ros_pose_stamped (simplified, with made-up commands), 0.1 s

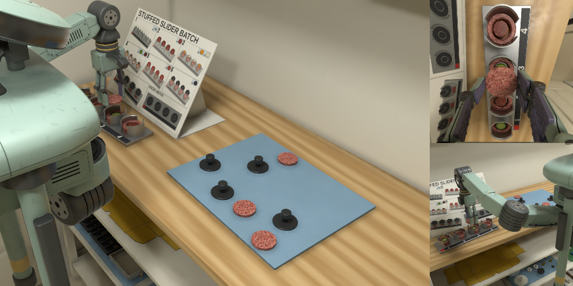R 524 396 96, 0 -1 -100, -99 -10 0, 54. Base. Camera -61 -776 757, 54 64 -54, 77 -64 2
pose: {position: {x: 0.5240, y: 0.3955, z: 0.0959}, orientation: {x: 0.743, y: -0.669, z: 0.003, w: 0.003}}
gripper: {position: 0.0539}
base: {forward: 0.0000, left: 0.0000, turn_left: 0.000}

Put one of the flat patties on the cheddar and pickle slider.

pose: {position: {x: 0.5185, y: 0.4511, z: 0.0939}, orientation: {x: 0.743, y: -0.669, z: 0.000, w: 0.000}}
gripper: {position: 0.0532}
